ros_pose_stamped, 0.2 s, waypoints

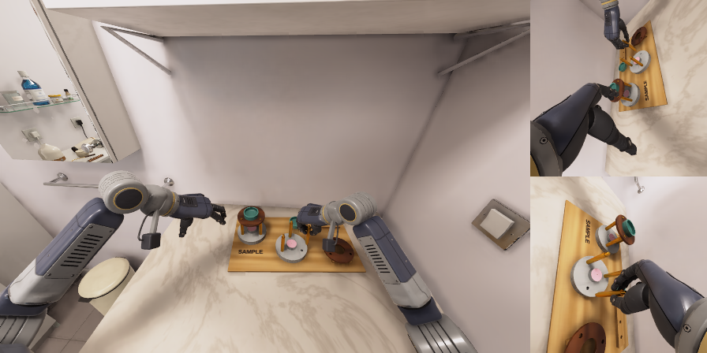R 555 -120 121, 27 -16 -95, 51 86 0, 7, tips 15 35 124, 23 57 125, 7 58 125, -10 40 64, -22 39 57. L 477 211 206, 26 12 -96, -50 87 -3, 96, tips 15 12 123, 23 -106 124, 6 -106 125, -10 -40 66, -21 -39 60. Base. Camera 123 6 609, 85 5 -53, 6 -100 0
right_pose: {position: {x: 0.5553, y: -0.1201, z: 0.1209}, orientation: {x: 0.261, y: 0.952, z: -0.042, w: 0.152}}
right_gripper: {position: 0.0074}
right_thumb: {thumb_x: 0.0155, thumb_y: 0.0351, thumb_z: 0.1242}
right_index: {index_x: 0.0235, index_y: 0.0567, index_z: 0.1251}
right_middle: {middle_x: 0.0066, middle_y: 0.0583, middle_z: 0.1255}
right_ring: {ring_x: -0.0103, ring_y: 0.0400, ring_z: 0.0637}
right_little: {little_x: -0.0218, little_y: 0.0394, little_z: 0.0575}
left_pose: {position: {x: 0.4775, y: 0.2114, z: 0.2059}, orientation: {x: -0.256, y: 0.956, z: 0.023, w: 0.144}}
left_gripper: {position: 0.0960}
left_thumb: {thumb_x: 0.0150, thumb_y: 0.0123, thumb_z: 0.1230}
left_index: {index_x: 0.0232, index_y: -0.1055, index_z: 0.1243}
left_middle: {middle_x: 0.0059, middle_y: -0.1062, middle_z: 0.1253}
left_ring: {ring_x: -0.0098, ring_y: -0.0401, ring_z: 0.0660}
left_little: {little_x: -0.0211, little_y: -0.0392, little_z: 0.0598}
base: {forward: 0.0000, left: 0.0000, turn_left: 0.000}

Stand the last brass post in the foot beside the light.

right_pose: {position: {x: 0.5410, y: -0.1055, z: 0.1135}, orientation: {x: 0.261, y: 0.953, z: -0.042, w: 0.149}}
right_gripper: {position: 0.0040}
right_thumb: {thumb_x: 0.0154, thumb_y: 0.0372, thumb_z: 0.1236}
right_index: {index_x: 0.0233, index_y: 0.0559, index_z: 0.1248}
right_middle: {middle_x: 0.0065, middle_y: 0.0565, middle_z: 0.1252}
right_ring: {ring_x: -0.0104, ring_y: 0.0401, ring_z: 0.0641}
right_little: {little_x: -0.0215, little_y: 0.0393, little_z: 0.0578}
left_pose: {position: {x: 0.4775, y: 0.2115, z: 0.2058}, orientation: {x: -0.256, y: 0.956, z: 0.023, w: 0.144}}
left_thumb: {thumb_x: 0.0150, thumb_y: 0.0119, thumb_z: 0.1231}
left_index: {index_x: 0.0233, index_y: -0.1056, index_z: 0.1243}
left_middle: {middle_x: 0.0060, middle_y: -0.1062, middle_z: 0.1253}
left_ring: {ring_x: -0.0098, ring_y: -0.0400, ring_z: 0.0661}
left_little: {little_x: -0.0209, little_y: -0.0393, little_z: 0.0597}
